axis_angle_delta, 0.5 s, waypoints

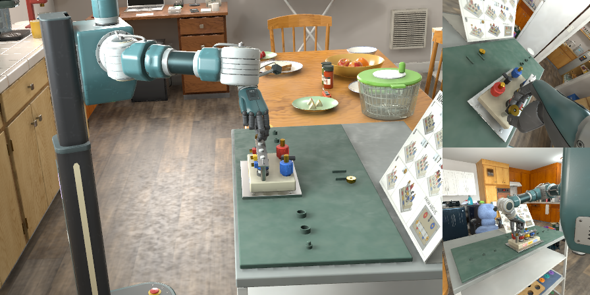R 427 -223 917, 0 0 -100, -10 -100 0, 19, tips 16 28 125, 25 61 126, 7 63 125, -10 43 56, -22 41 51. Base. Camera -216 -1800 1548, 29 88 -36, 94 -33 -5

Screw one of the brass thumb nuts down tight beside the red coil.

position: -0.1 0.0 0.1; rotation: 0.00 0.01 1.00 60.0; gripper: 3.3; thumb: 0.0 -0.7 0.0; index: 0.0 0.9 0.0; middle: 0.0 0.7 0.0; ring: 0.0 -0.2 0.5; little: 0.0 -0.2 0.5
base: 0.0 0.0 0.0
